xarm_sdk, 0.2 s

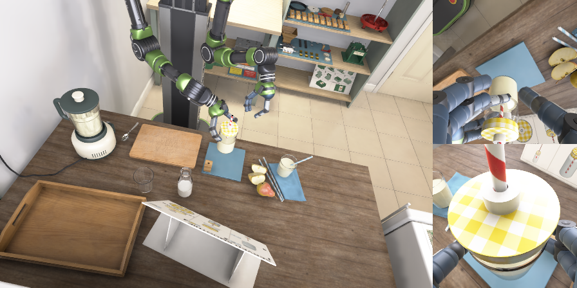R 460 328 153, 62 53 -58, 65 -76 0, 70, tips 0 -42 145, 12 45 147, -12 45 147. L 358 417 218, 26 -22 -94, 64 77 0, 30, tips 0 24 145, 12 -23 146, -12 -23 147. Base. Camera 1220 289 1010, -63 0 -78, -15 98 12
right.set_servo_cartesian([460.4, 327.5, 153.0, -179.7, -54.7, 40.2])
right.set_gripper_position(469)
right.move_thumb(0.0, -41.5, 144.9)
right.move_index(11.5, 45.4, 146.7)
right.move_middle(-11.5, 45.1, 146.5)
left.set_servo_cartesian([358.3, 416.9, 218.5, -179.8, 20.2, 140.2])
left.set_gripper_position(203)
left.move_thumb(0.0, 24.1, 145.2)
left.move_index(11.5, -23.0, 146.3)
left.move_middle(-11.5, -23.1, 146.9)
base.move(0.0, 0.0, 0.0)

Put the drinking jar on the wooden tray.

right.set_servo_cartesian([485.4, 281.1, 188.0, -179.8, -54.7, 40.3])
right.set_gripper_position(369)
right.move_thumb(0.0, -1.2, 132.2)
right.move_index(11.5, 9.5, 139.7)
right.move_middle(-11.5, 9.2, 138.5)
left.set_servo_cartesian([358.2, 416.7, 218.5, -179.8, 20.2, 140.2])
left.set_gripper_position(202)
left.move_thumb(0.0, 24.2, 145.1)
left.move_index(11.5, -23.3, 146.4)
left.move_middle(-11.5, -23.2, 146.8)
